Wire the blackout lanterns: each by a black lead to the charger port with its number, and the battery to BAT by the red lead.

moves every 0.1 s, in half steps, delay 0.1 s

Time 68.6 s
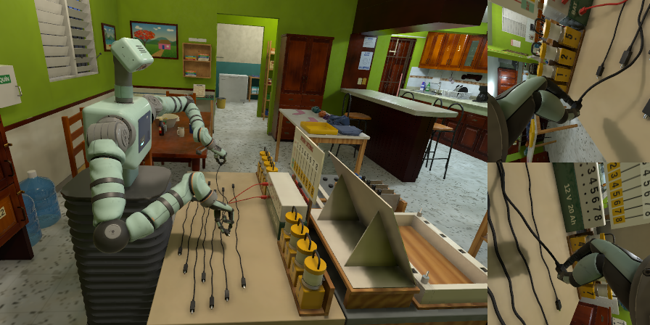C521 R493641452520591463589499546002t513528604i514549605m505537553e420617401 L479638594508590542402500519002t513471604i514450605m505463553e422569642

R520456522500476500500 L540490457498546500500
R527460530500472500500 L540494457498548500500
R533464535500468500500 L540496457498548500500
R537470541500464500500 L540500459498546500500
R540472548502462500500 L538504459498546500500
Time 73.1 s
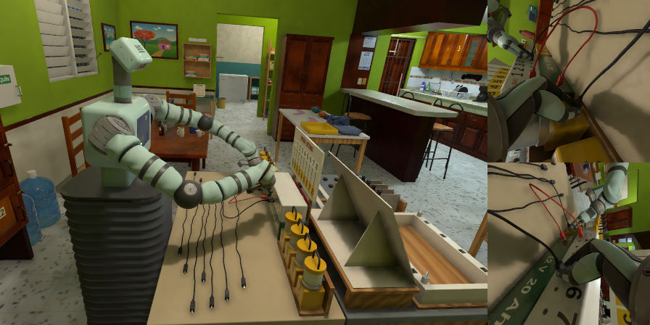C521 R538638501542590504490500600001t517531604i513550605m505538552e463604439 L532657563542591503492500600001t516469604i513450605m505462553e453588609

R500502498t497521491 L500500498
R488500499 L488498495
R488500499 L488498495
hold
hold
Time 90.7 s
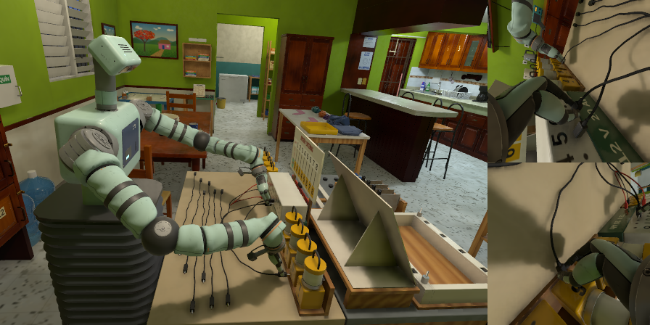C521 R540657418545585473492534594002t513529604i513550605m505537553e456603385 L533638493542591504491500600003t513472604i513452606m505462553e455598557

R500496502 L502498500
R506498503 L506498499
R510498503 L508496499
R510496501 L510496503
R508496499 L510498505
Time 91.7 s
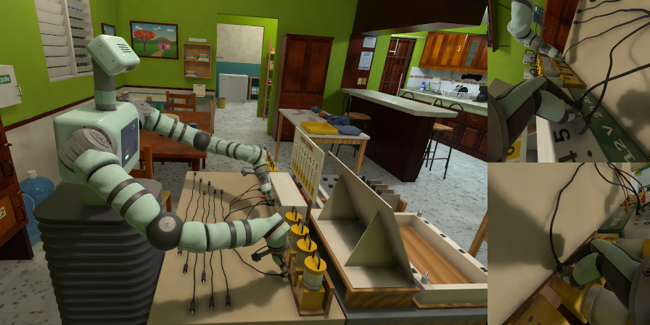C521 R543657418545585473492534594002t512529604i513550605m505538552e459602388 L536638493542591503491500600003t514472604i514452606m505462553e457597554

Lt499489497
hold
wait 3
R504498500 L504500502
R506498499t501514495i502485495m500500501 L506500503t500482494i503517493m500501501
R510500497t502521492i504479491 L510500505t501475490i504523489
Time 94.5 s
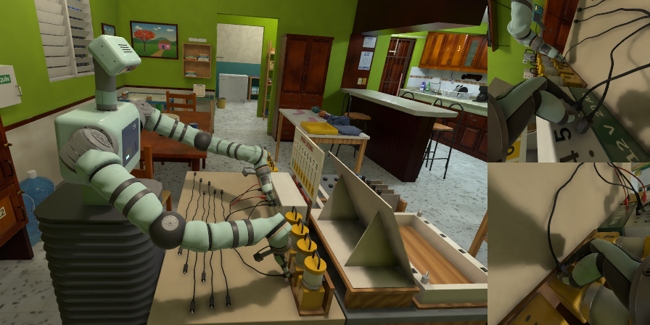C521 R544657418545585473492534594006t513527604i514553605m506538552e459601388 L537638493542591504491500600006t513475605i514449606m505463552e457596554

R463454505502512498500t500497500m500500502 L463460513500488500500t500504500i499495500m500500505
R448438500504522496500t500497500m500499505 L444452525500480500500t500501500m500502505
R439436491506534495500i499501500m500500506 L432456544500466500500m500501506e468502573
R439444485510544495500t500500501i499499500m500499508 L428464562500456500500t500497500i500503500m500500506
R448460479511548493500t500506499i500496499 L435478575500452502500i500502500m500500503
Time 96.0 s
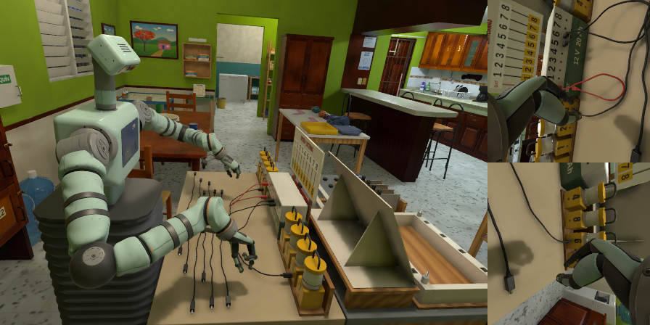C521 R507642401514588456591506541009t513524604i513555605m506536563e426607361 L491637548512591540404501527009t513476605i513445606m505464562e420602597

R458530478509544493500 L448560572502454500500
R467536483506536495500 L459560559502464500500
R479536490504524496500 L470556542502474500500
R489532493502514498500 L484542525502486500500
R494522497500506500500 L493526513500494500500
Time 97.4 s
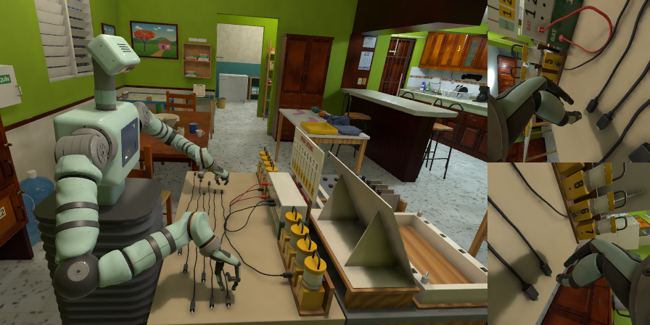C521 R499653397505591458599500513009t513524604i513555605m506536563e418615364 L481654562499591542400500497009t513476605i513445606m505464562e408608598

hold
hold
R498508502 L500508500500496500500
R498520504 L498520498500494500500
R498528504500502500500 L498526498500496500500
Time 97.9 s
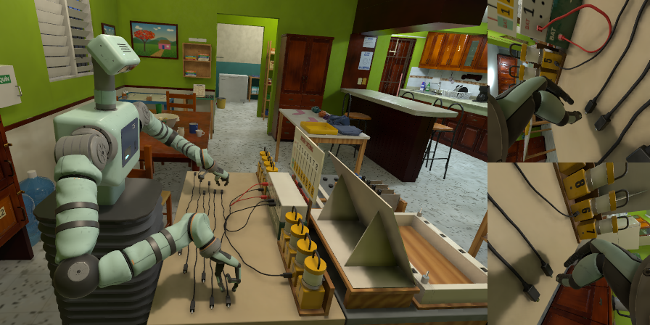C521 R499656398505591458599500513009t513524604i513555605m506536563e417616364 L481656562498591542400500494009t513476605i513445606m505464562e408610597

R498530502 L498528500500496500500
R496526502 L498524500
R496520500t500503500i500497500 L498520500t499497500i500505500
R498512500t500505500i501494500 L498512500t500495500i501507500
R498506500 L498506500t500495500i501507500
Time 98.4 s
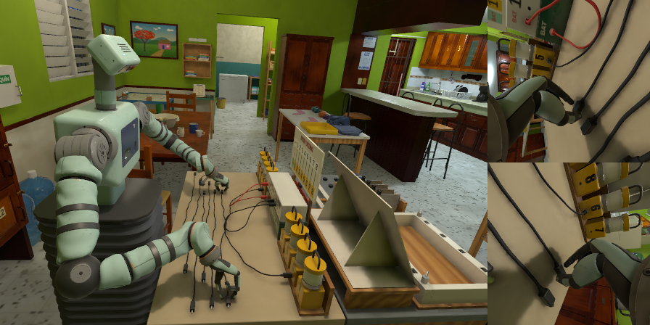C521 R499663398505590458599500512006t513526604i513553606m506536563e416618366 L482663562497591542400500492006t513474605i513448606m505464562e408612595

R498502500t500504500i501494500 Lt500495500i501508500
Rt500501500i500498499 Lt500498499i500505498
Rt501504499i501494498m500500499 L498498500t501494498i501508497m500500499
Rt501508497i501490496m500500497 Lt501489496i502511495m500500497
Rt501510497 L498498500
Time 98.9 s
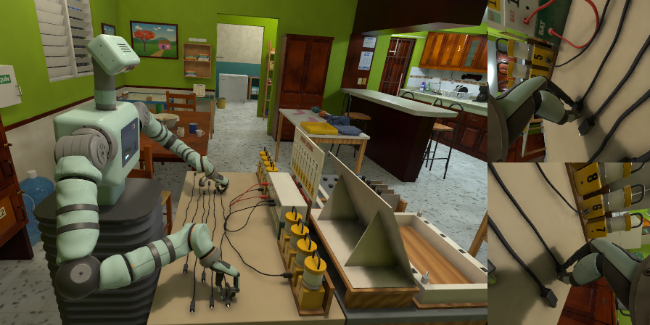C521 R499664398505590458599500512003t513528604i513549605m506537562e416619366 L482663562497591542400500492003t513473605i513452606m505464561e408613595

Rt501510497i502490497m500500497 Lt501488496i502511496m500500497
Rm500500497 Lt501489497m500500497
hold
R498494500m500500497 L498494500m500500497
R494482499 L494482499
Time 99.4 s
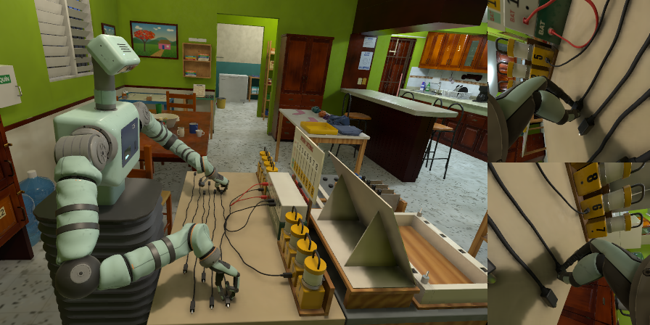C521 R499663398505590458599500512002t513528604i514549606m506537558e416618366 L481663562497591542400500493002t513472604i514452606m506464557e408613595

R484468499500498500500 L486468499500502500500
R458456496500496500500m500500498 L462456497500504500500m500500498
R430444494498494502500 L438446493500506500500
R414434493496488504500 L429436488502512500500e467466533
R418426493494480505500m500500498 L439426485502520500500m500499498e479456534
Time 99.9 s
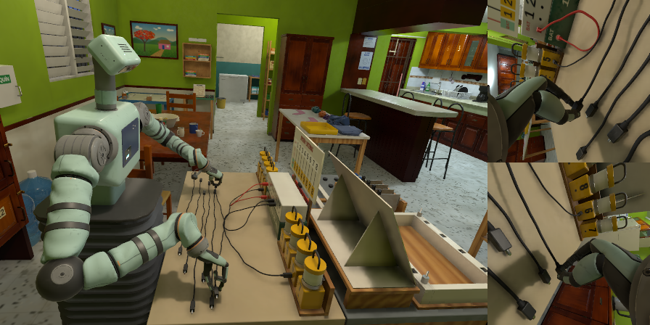C521 R485651397507590457598501518002t513528604i514549606m506537555e407613359 L470651560500591542400501499002t513472604i514452606m506464555e401607600

R464420497489470507500 L484420473500530502500e510456525
R516420501487462511500 L531420461500540502500
R556434505487458513500 L561432449500544502500
R578450507487458513500m500501499 L571448442500546500500
R582462505487456511500 L576460436500546500500
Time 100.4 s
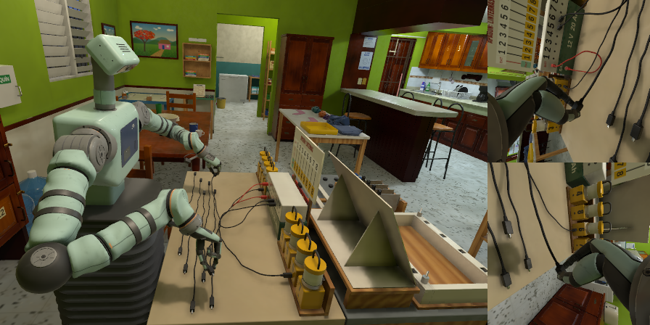C521 R491633397515586451586514550002t513528604i514549606m506537553e417597352 L478632548514591540406500534003t513472604i514452606m506463553e412598602

R578472505487456509500 L576468430500546500500
R572482504489456509500 L575474424498546500500
R566490504489456509500 L573478420498546498500
R560500503487456509500 L570484414498546498500
R554508503487454511500 L564488409498548498500
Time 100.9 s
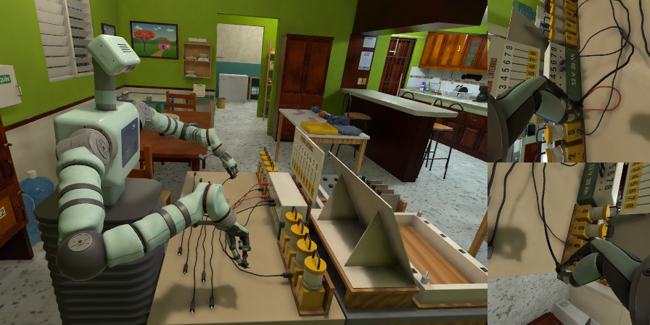C521 R511630398527582449557529577003t513528604i514549606m506538553e432593356 L499627527529591531429499570003t513472604i514452606m506463553e432598592

R548514502487456511500 L558492405498548498500
R544518502487456509500 L555496400498546500500
R540526499487456509500 L553498400498546500500
R542536500487456509500 L553502400498546498500t502489497
R548548502489458509500 L558510407498546498500
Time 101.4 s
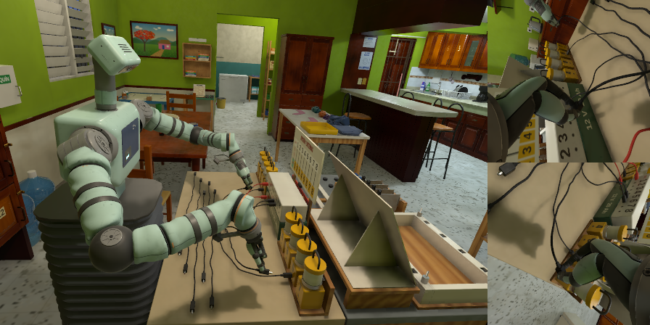C521 R524637398540579453517544588003t513528604i514549606m506538553e442595363 L515627500539591515465499594003t512472604i514452606m506463553e449597573

R554560503489460509500 L565516417498542498500
R554564503490470505500t502510497 L561526443498532498500
R550558504494480501500 L553530468498520498500
R536542507496490500500 L539528487498510498500
R522528506496496500500 L526522498498504498500
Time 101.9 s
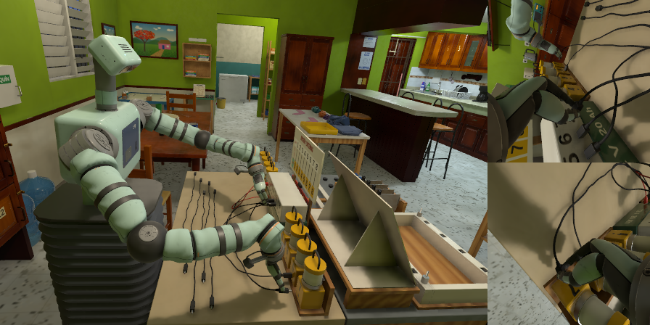C521 R539654399546579459492549587003t514528604i514549606m506538553e453600378 L531635486541591504490500599003t513472605i514452606m506463553e457596554

R512516503 L514514501500502498500
R506508503 L508508501
R502502502
hold
hold
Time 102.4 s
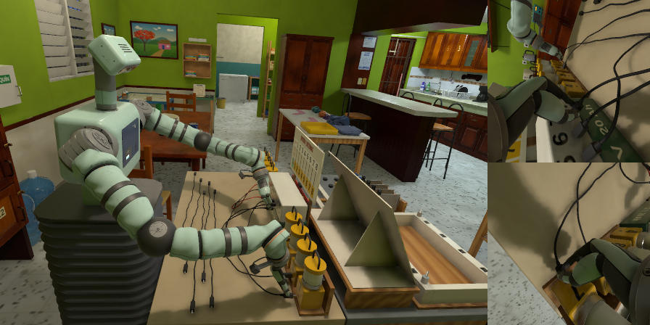C521 R541657399546578458492550586003t515528604i514549606m506538553e455601382 L534638485542591504491500600003t513472605i514452606m506463553e458596551

hold
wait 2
L496496504
Lt503489497i501510497
hold
hold
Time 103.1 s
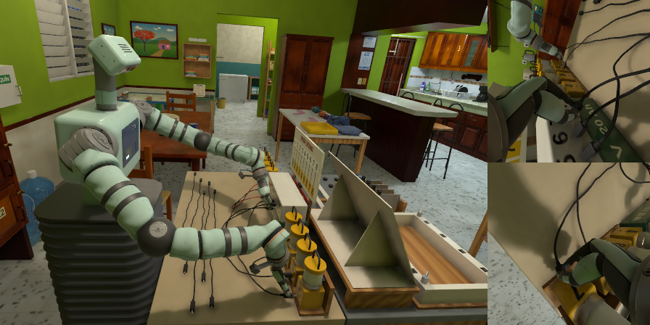C521 R541657399546578458492550586003t515528604i514549606m506538553e455601382 L534637486542591504491500600003t513472605i513451606m506463553e458596552

hold
R496494500500492504500t499509497
R498494500499484508500
R502494502499488506500 L502496500
R506496505 L506496499t501490497i502512496
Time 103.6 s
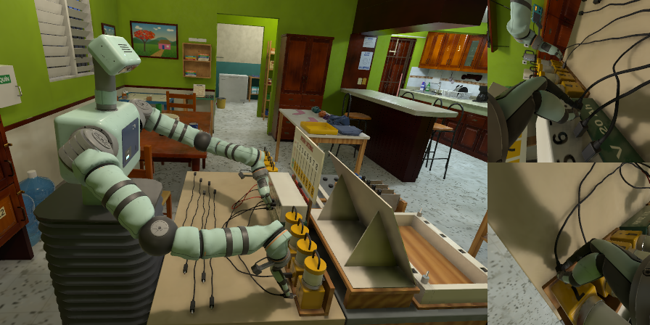C521 R542657399546580462484550585003t514528604i514549606m506538553e457600383 L534637486542591504491500600002t514472605i513451606m506463553e458596551

R508496505 L508496501
R508496503 L510498503
R508496499 L508498505
R506496497 L505498506
hold
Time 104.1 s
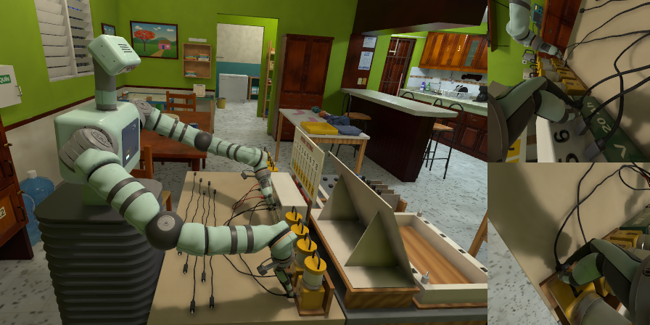C521 R544657399546580462484550585002t514529604i514549606m506538553e459599387 L536638486542591504491500600002t514472605i513451606m506463553e459595549

hold
Lt500490497
R502498502t500515495i502484493m500500501 L504498504t500484494i503518493
R504498500t501522491i503477489 L505498506t501477490i504524488
R510498501 L509500507i505525488
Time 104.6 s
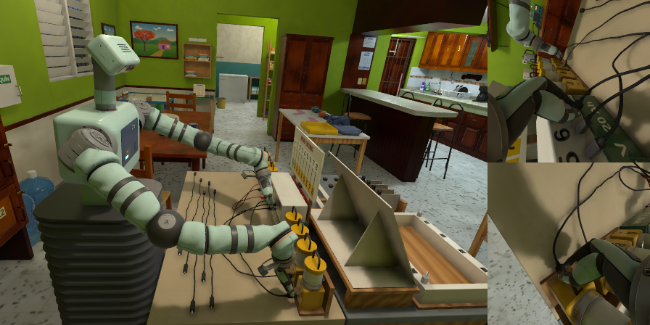C521 R544657399546580462484550585002t514529604i514549605m506538553e460598387 L537638486542591504491500600002t514471604i513452606m506463553e459595548

R514498499i504477489 L513502507t502476489i505526487
R518498500m500500499 L515502509
R520500502 L519502508
R518502502 L519504508
hold
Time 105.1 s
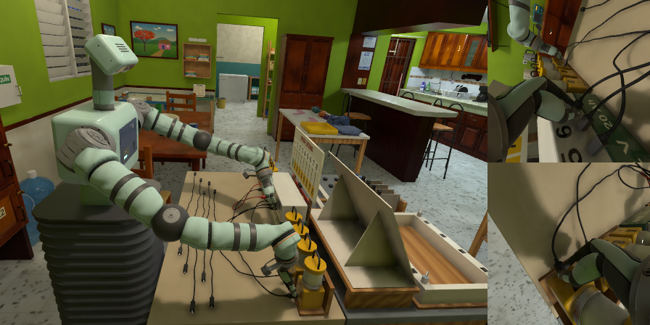C521 R547657399546580462483550585001t515530604i513549605m506538553e463597392 L539638486542591503491500600001t515470604i514452606m506463553e460594545

L509502509t499477490
R506498499
hold
R502498500 L503502506
R492498503t498520491i505475488 L492500501
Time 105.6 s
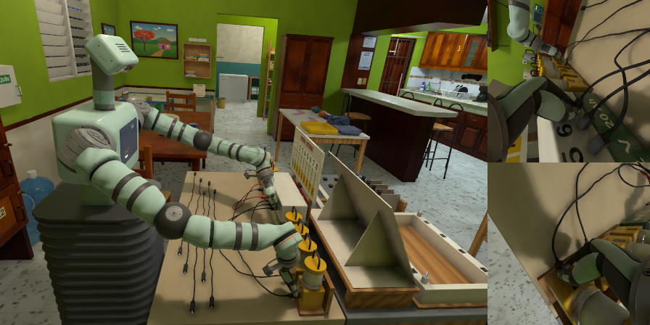C521 R547657399546580462483550585001t516530604i513549606m506538553e463597392 L539637486542591504491500600001t516470604i514451606m506463553e459594545

R488498503 L486498501
R490496503
hold
L492496501
hold
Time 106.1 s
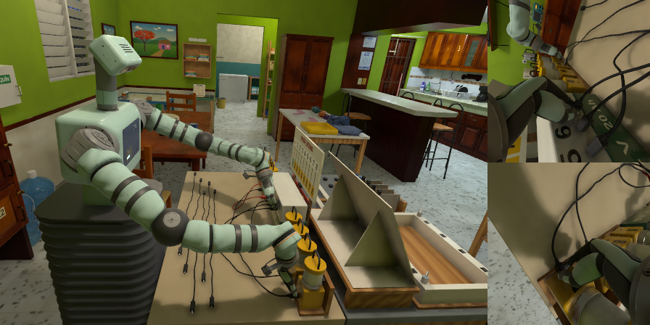C521 R546657399546580462484550585002t514529604i513548605m506538552e461598388 L538638486542591504491500600001t513471604i513451606m506463553e459595548

Rt499512496i502488495 Lt500488496i502514495
R496496502t501500500i500499500 L496496502t501500500i500499500
Rt500499500i500501500 Lt500501500
Rt500498500i500501500 L496496502t500501500i500499500
Rt500498500i500502500 Lt500502500i500499500
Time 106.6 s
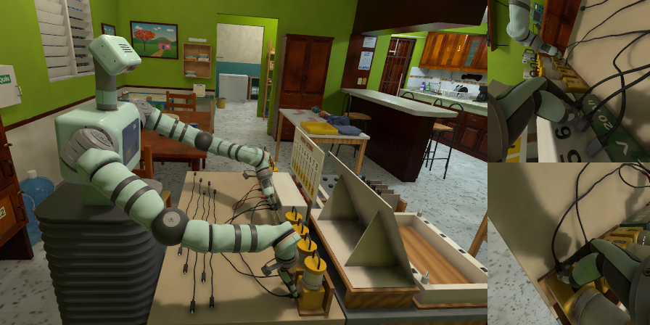C521 R546657399546580462484550585005t514527604i513550606m506538552e461598389 L538638486542591504491500600004t513472604i513449606m506463553e459595548

R498494502t501498500i500502500 L498496502i500498500
R492488505t500495500i500507499m500499504 L492490501t500507500i499492499m500500502
R483478509t499496500i499505499 L484478503i500494499m500501506
R467460509502508498500m500499507 L467464511500492500500t500504500i500496499m500500505
R447440511506520497500m500500504 L446450523500480500500m500500503
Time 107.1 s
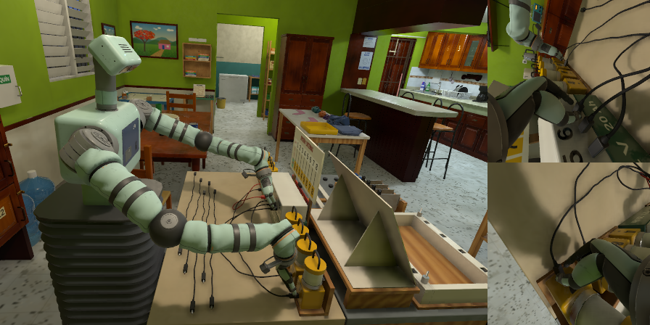C521 R544654400546580461484550585011t514522604i513556605m506537556e458598383 L536635486542591505490500599013t513479604i513443605m506463556e458594553

R433432508509532493500t499500500 L430450542498470500500t500499500m500500502
R427440504513544489500m499500502 L420462563498460500500e464506587
R430454498515552487500t500501500i501500500m499500503 L423474578500452500500t500497500i500502500m500500504e457510581
R438472495515554489500t500508499i501494499 L431484584500450502500t501490498i501509498m500500502e456510570
R444484493515554489500t500502500i500499500m500500502e451508466 L434496587500450502500t500498500i500501500m500500503
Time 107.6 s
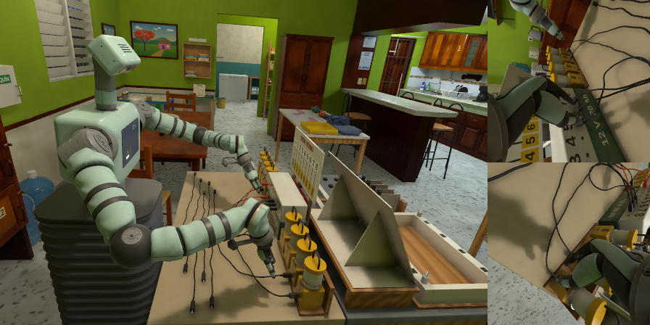C521 R526640401538580454522541588012t513522604i513557605m505536561e442597365 L517625502539590518456501590011t513477604i513444605m506463560e448596576

R449492492515552487500t500505499i500496499 L438504589500448502500t500490498i501509498m499500500
R447496491515552487500t501512496i502488497m500500498 L438508589500448502500t499503501i499497501m500500501
R445500491513554487500t500501500i500499500m500500501 L436514591502450500500
R445502491513554487500t501508498i501493498m500500499 L434522591502450500500m500500501
R443504491513552487500t499492502i498507502m500500502 L434528589502448502500
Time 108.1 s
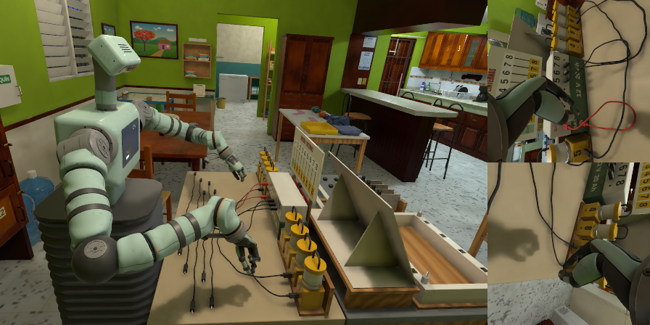C521 R511639398523583450568524570000t513531603i514548603m505536561e428600358 L499628526526591533420501560007t513474604i513446605m506463562e432599591

R440508493515552489500e454534498 L432534589502448502500
R440512493515554487500t499492502 L430540588502448502500
R438518495513552487500 L430548586502450500500
R438524495511550489500 L432558585502452500500
R448530496511544491500 L440562573500458502500
